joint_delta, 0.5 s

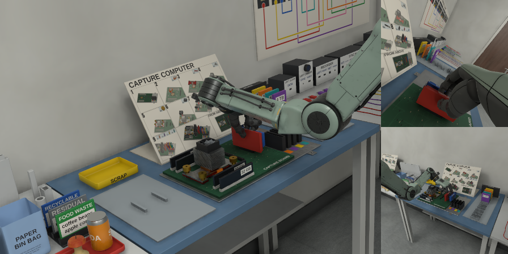R joints -13 31 71 -51 -101 95, 695 -39 883, 14 -22 -96, 0 -97 22, 9, tips 20 43 147, 32 71 150, 9 71 149, -13 52 68. Torso joints 659. Base. Camera -389 1007 1493, 74 -56 -36, -63 -76 -11

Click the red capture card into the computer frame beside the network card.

R503501483507506504491t505538481i495478491m497480490r500500500 T498
